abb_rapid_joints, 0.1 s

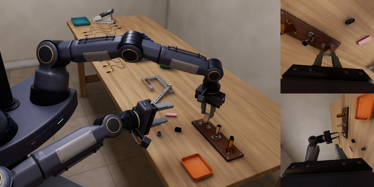R joints 26 89 73 96 42 -15 138, 578 140 220, 49 86 -17, -19 -8 -98, 53. L joints 5 74 -41 27 12 72 57, 681 404 84, 5 17 -98, -96 27 0, 29. Torso joints 539. Camera 781 -524 733, -35 77 -54, 90 44 4
T_ROB_R: MoveAbsJ [26.1,88.9,73.3,95.6,42.3,-15.5,138.0], vmax, fine, tool0;
T_ROB_R: g_MoveTo 52.7;
T_ROB_L: MoveAbsJ [5.5,73.6,-40.7,27.2,11.7,72.1,56.6], vmax, fine, tool0;
T_ROB_L: g_MoveTo 28.6;
Set_torso [539.3];

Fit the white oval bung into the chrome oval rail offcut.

T_ROB_R: MoveAbsJ [26.0,88.7,73.4,95.7,42.4,-15.6,138.0], vmax, fine, tool0;
T_ROB_L: MoveAbsJ [5.1,73.0,-40.6,28.6,11.7,71.4,56.4], vmax, fine, tool0;
T_ROB_L: g_MoveTo 0.0;
Set_torso [538.4];
